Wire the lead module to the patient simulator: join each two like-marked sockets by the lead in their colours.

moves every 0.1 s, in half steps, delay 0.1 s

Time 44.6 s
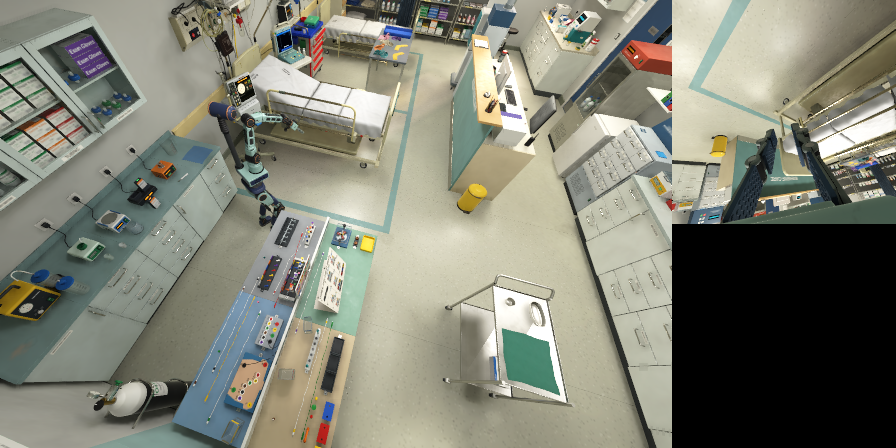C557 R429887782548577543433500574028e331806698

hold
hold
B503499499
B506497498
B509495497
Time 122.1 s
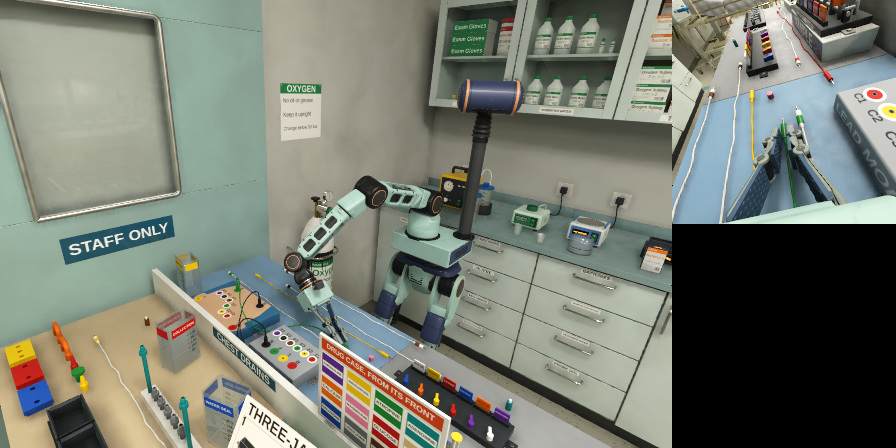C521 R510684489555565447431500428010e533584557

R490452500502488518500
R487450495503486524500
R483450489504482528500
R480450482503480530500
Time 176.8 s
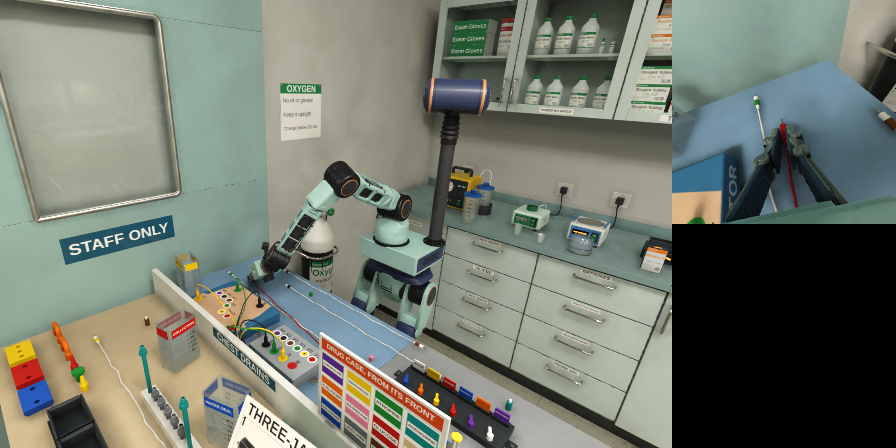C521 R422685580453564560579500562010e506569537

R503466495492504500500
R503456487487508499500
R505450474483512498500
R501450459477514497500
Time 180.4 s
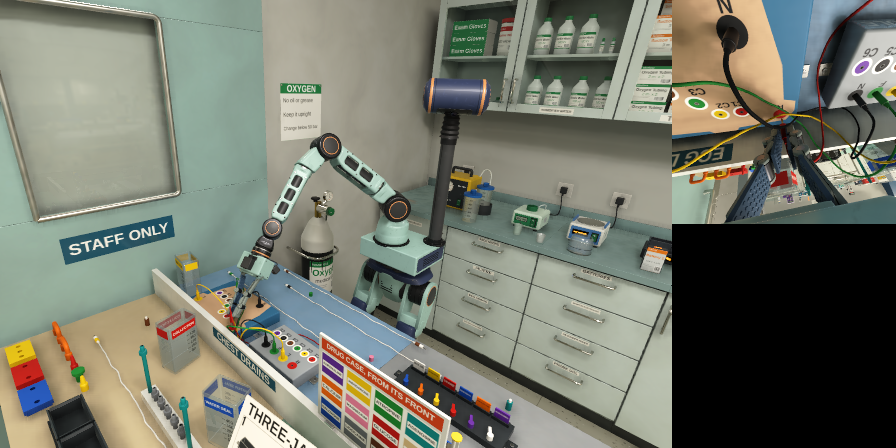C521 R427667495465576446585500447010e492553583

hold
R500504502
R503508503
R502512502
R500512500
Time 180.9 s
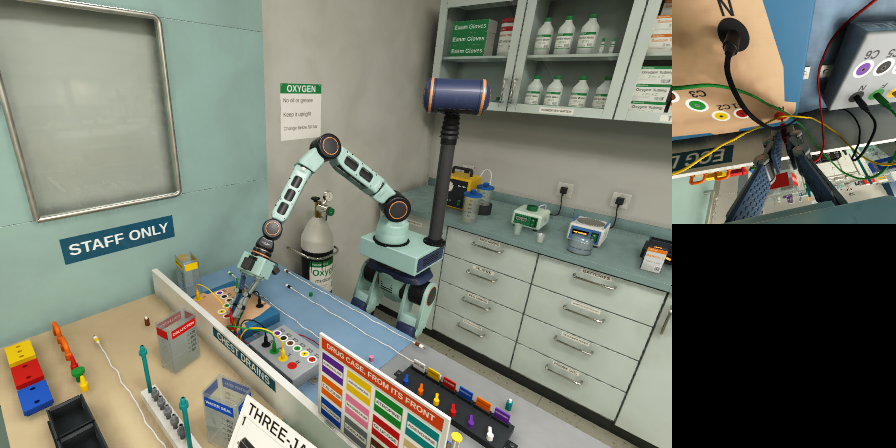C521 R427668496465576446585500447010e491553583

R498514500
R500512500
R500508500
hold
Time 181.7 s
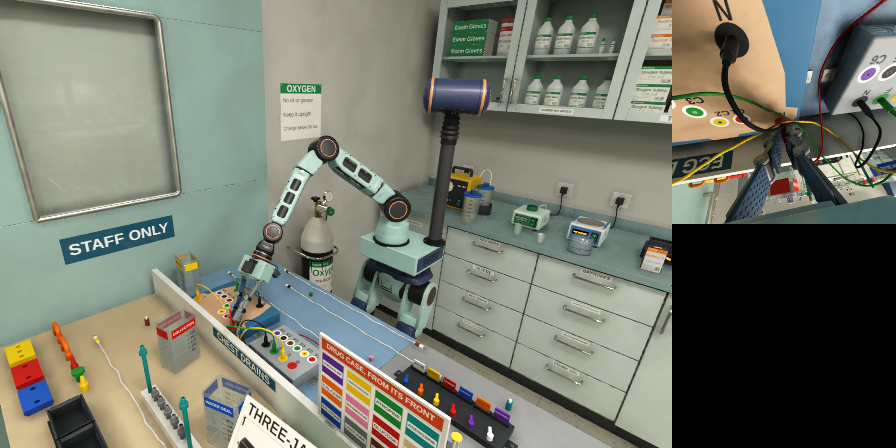C521 R427670496465576445585500447010e490555584

R500532500
R500540502
R500536502
R500530502
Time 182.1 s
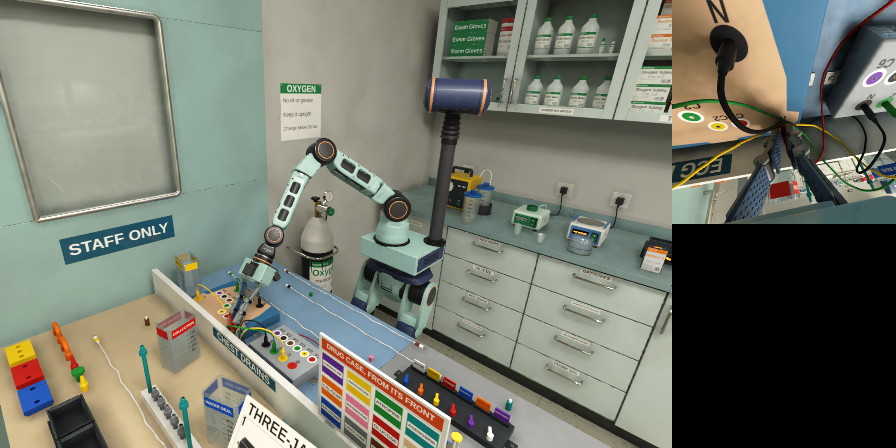C521 R427672496464574444585501447010e487558586

R500520502
R500510502
R500502502
R500496502
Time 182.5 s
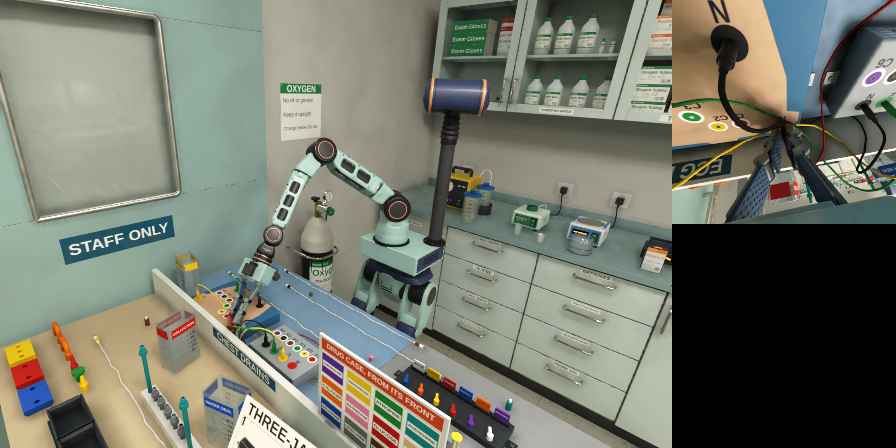C521 R427672496465576445585500447010e488557584

R500494502502500498500
hold
hold
R500506500
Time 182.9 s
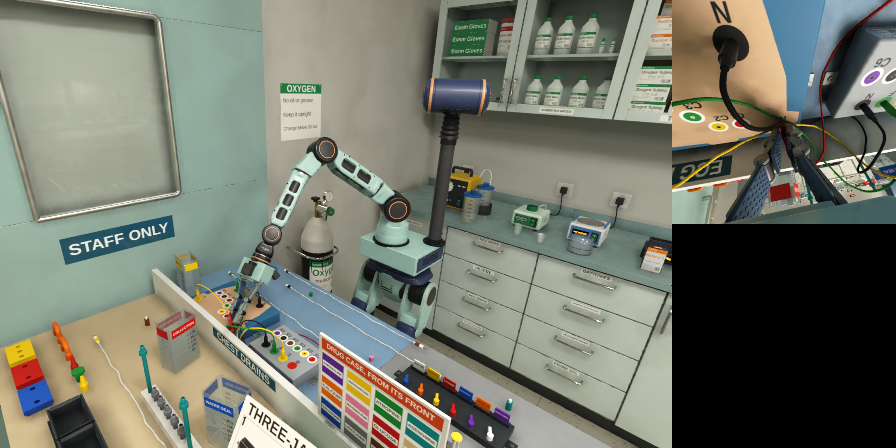C521 R427672496466577446585500447010e489556583

R500516500
R500528500
R500534502
R500526502
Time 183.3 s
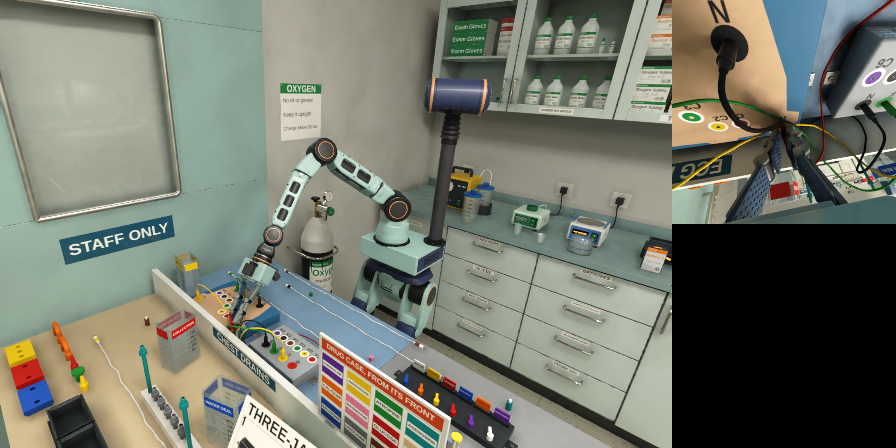C521 R427672496465575444585500447010e488558585

R500514502
R500508502
R500504502
hold
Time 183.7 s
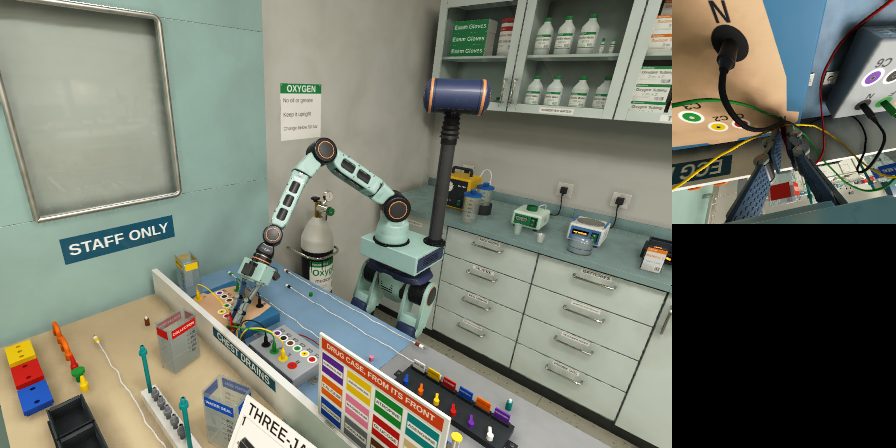C521 R427672496466576445585500447010e488557585

hold
R500504502502500500510
hold
hold
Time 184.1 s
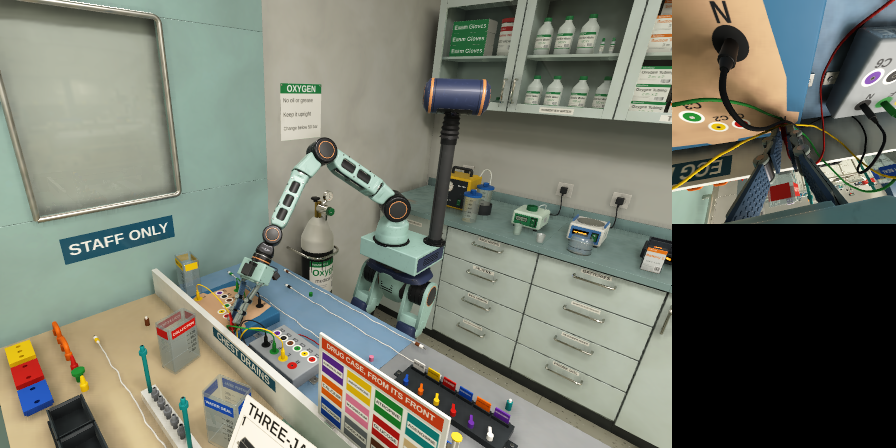C521 R427673496466576445585500447014e488557584

R500500500
hold
hold
hold
R502496502
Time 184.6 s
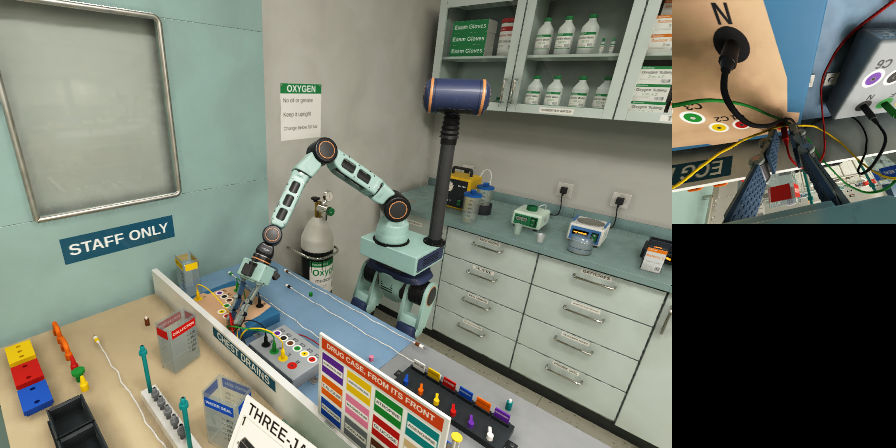C521 R427673496466577446585500447020e489557583

R505490505
R507478513499502496500
R510470516500506492508
R518466516501510487500
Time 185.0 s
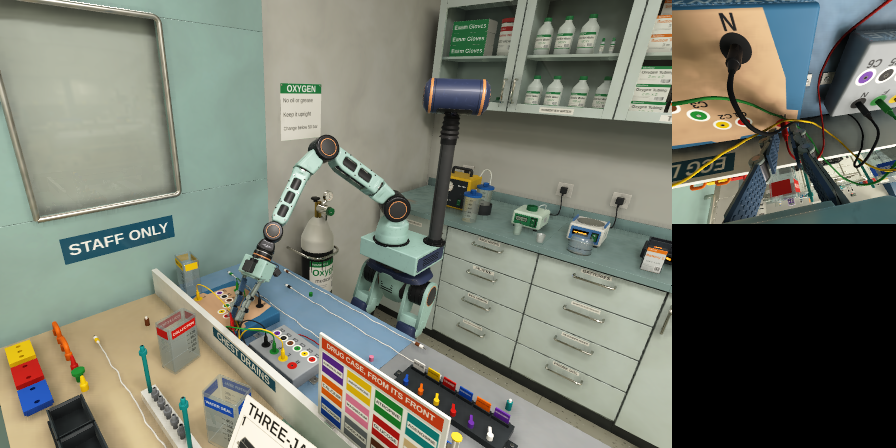C521 R428668498467578446583497445021e492553585

R526464515504514483500
R533468509505518478500
R542474497505520474500
R550488485504522472500
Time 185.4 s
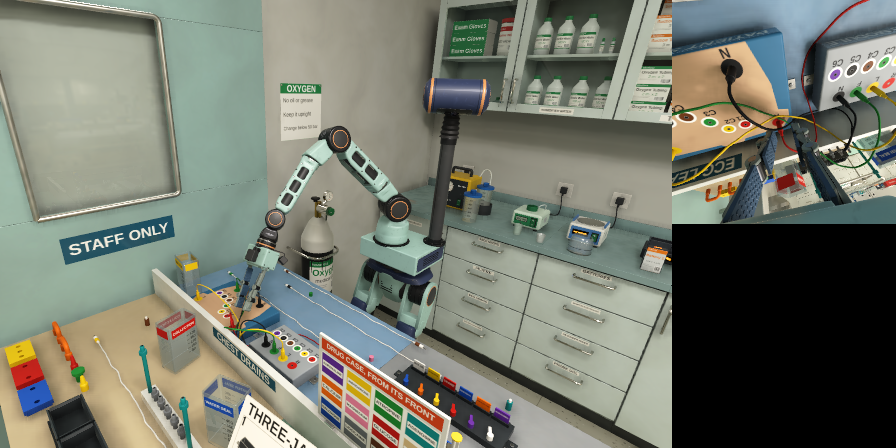C521 R436662500473584452575487435028e502543577

R554496478506522472500
R559502472506522472500
R559504470504522472500
R561504470504522470500
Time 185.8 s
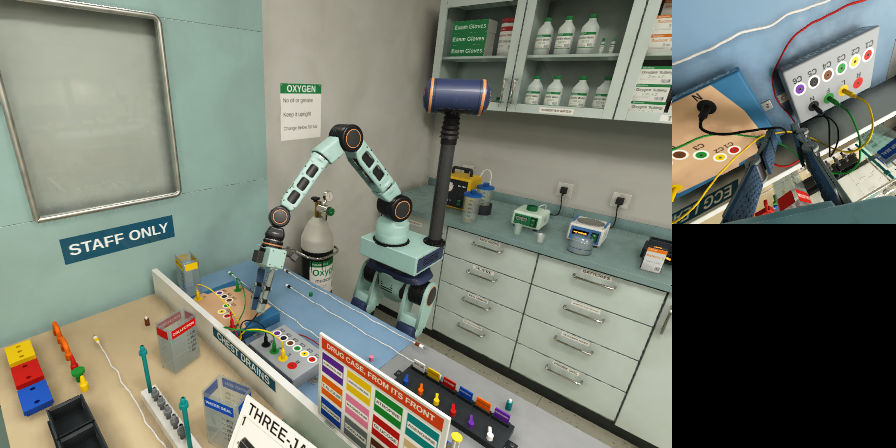C521 R448661494484590459558475423028e511541566

R563506470506522470500e528502453
R562506468506524472500e527504455
R562504468506524472500
R561504470504522470500
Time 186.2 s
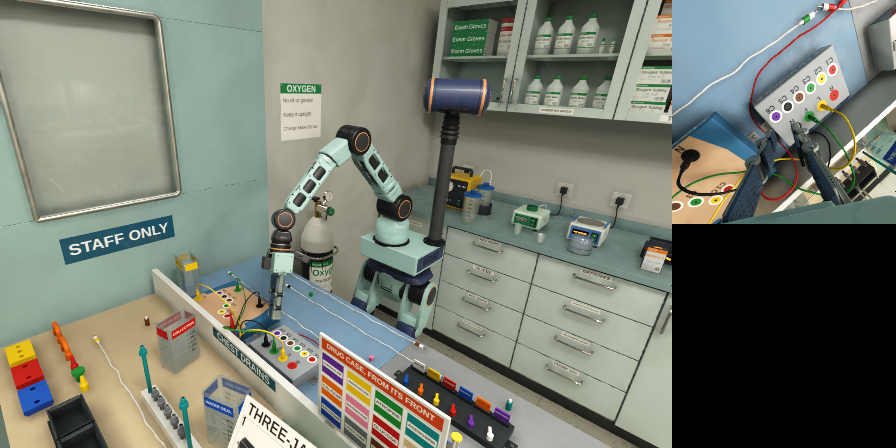C521 R462662488498593465537468413028e516542557

R560504468504522470500
R561506470504522472500
R563504470504522472500
R561504470504522470500
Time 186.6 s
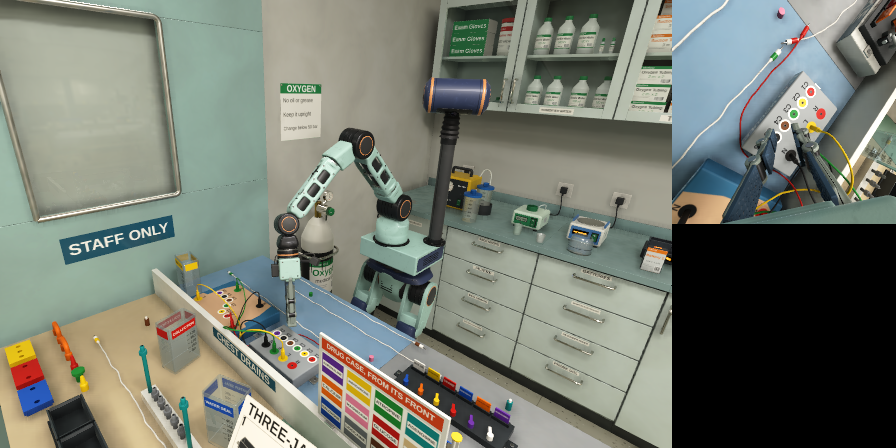C521 R476663481512594467514465407028e518544552

R560504468504522470500
R560504468504522470500
R564504467504522470500
R561502470504522472500
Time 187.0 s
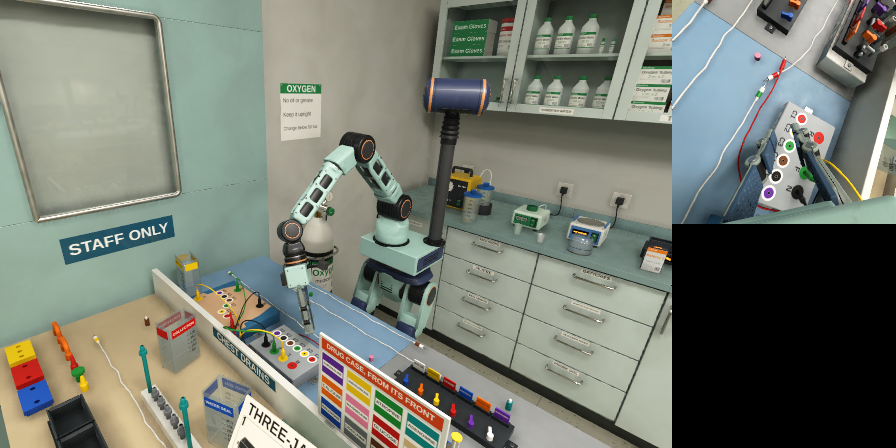C521 R489664474527590466490468406028e518546548

R561504470504522472500
R560504468504522470500
R560502468504522470500
R560502468504524472500
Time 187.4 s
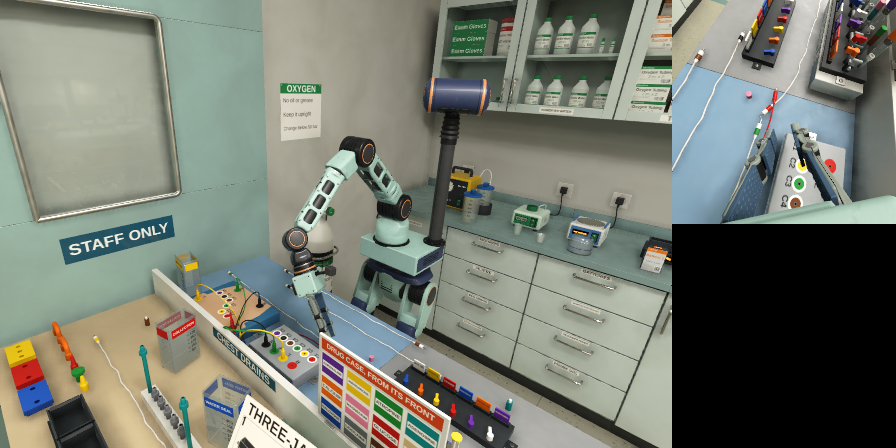C521 R501664468538585464471475408028e518548546

R561504470504524472500
R559506470504522470500
R553510472504522470500
R542518478503520475500
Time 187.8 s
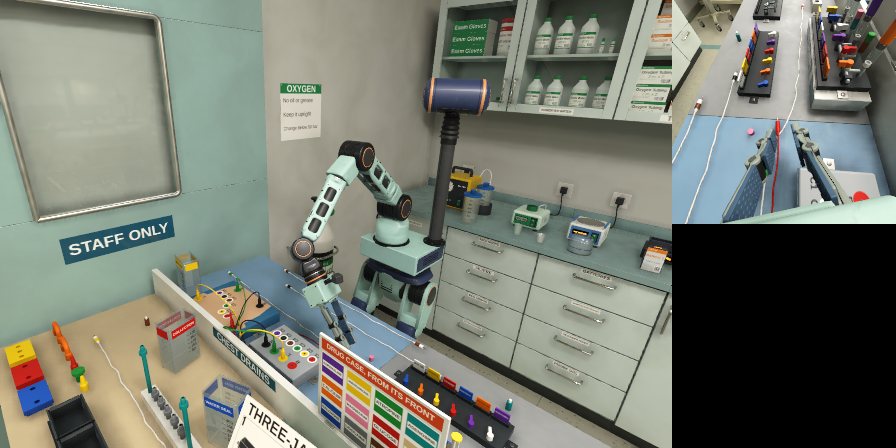C521 R516666461551576459448489415028e517552542

R533526484503518477500
R520530489502516481500
R511530493501512485500
R506522499500506492500
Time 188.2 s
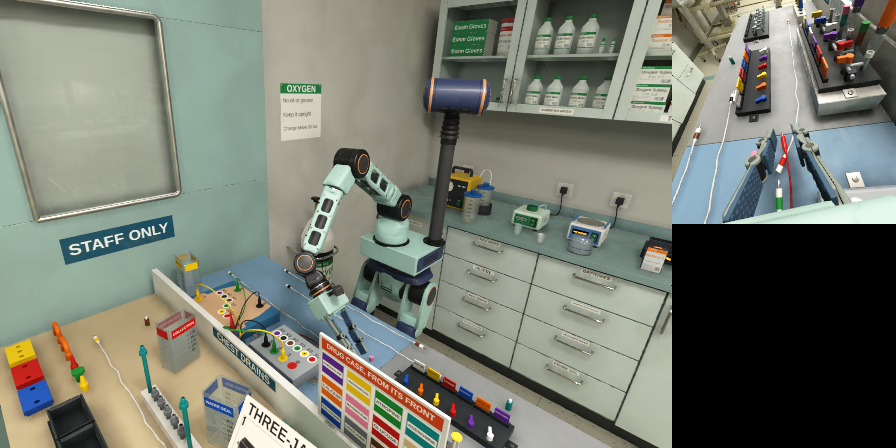C521 R521671458555570454438498421028e514557541

R502516500501502496500
hold
hold
hold
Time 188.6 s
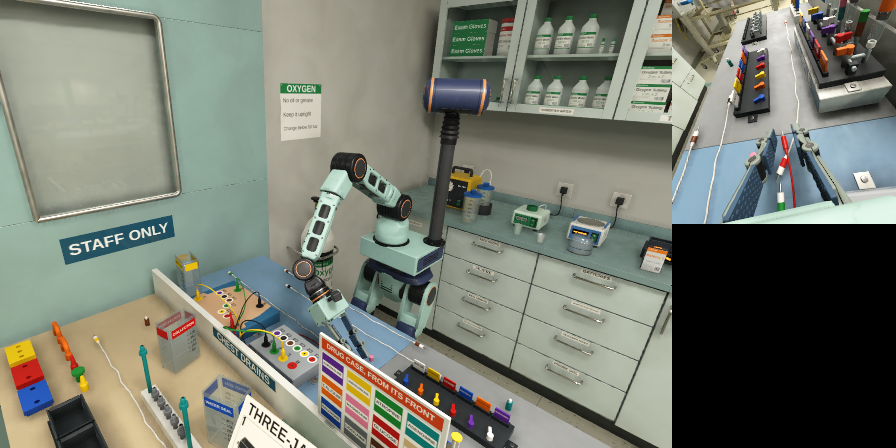C521 R521674458557568454437500422028e512560539

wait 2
R501510504500498500487
R501520506
R500530508500496500500
R500534510500494500500
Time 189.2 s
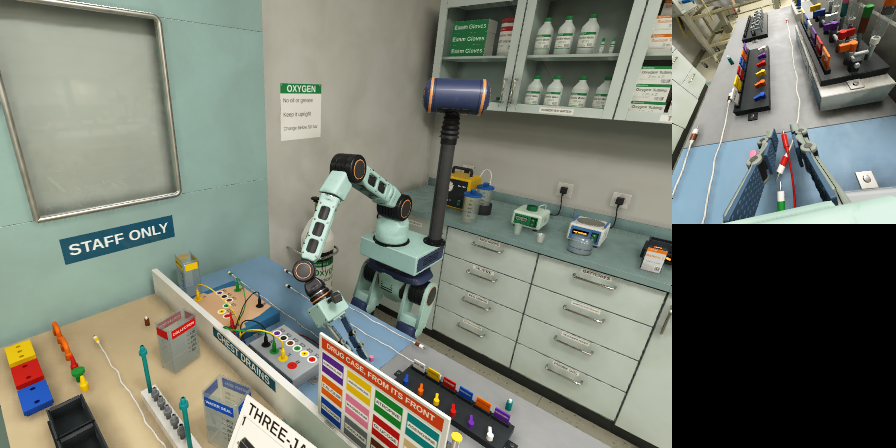C521 R521676459557568454438500422020e511561539

R500532508
R501526504
R500520500
R500514500
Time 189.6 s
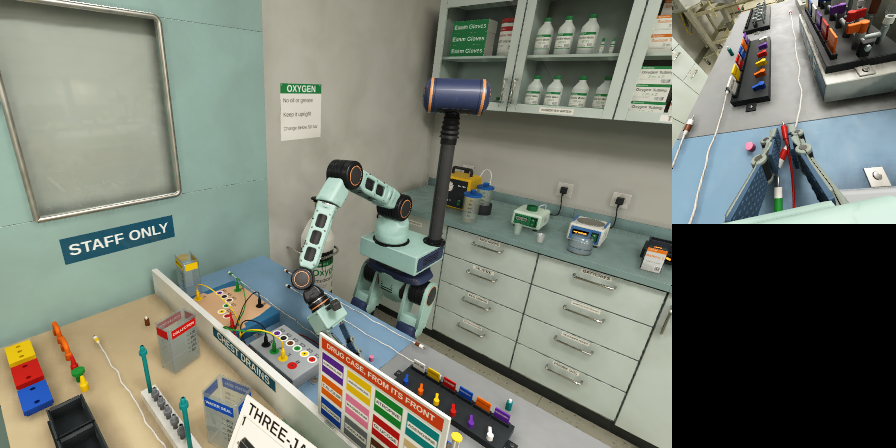C521 R522683460559568456440500420015e508567537

hold
hold
R500504500
R500504500500500502485
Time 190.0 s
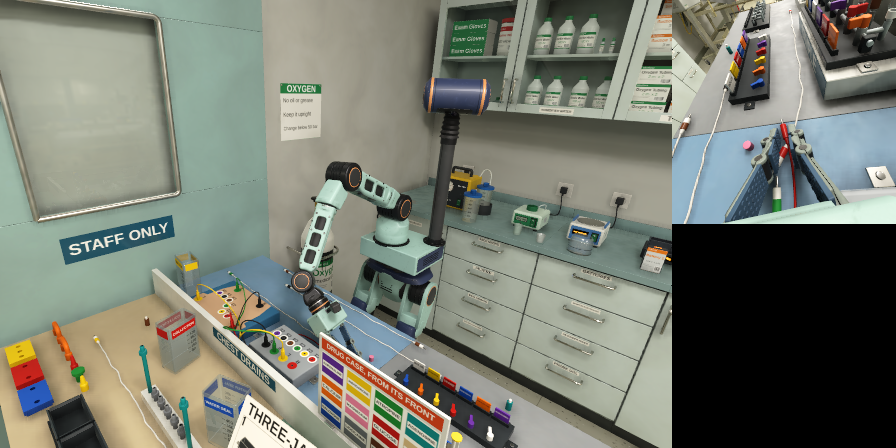C521 R521684460559568456440500420015e508567537

hold
hold
hold
hold
